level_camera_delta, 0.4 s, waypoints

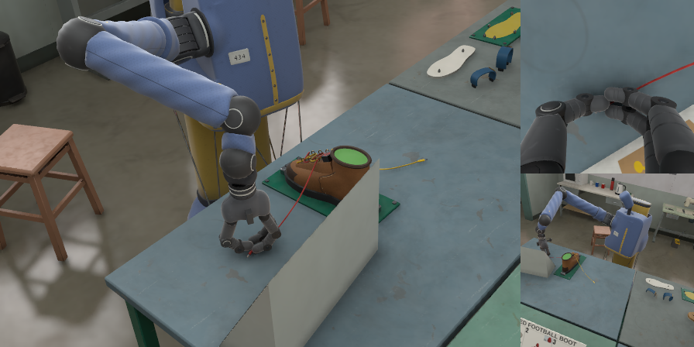R -118 1105 1207, 2 100 4, 97 -3 24, 0, tips 0 -8 158, 15 5 159, -15 7 160. Base. Camera 1911, -5 59 80, 100 9 0

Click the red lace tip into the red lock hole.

R531371552519490481500t500502499i500500500m500497499 B500500500
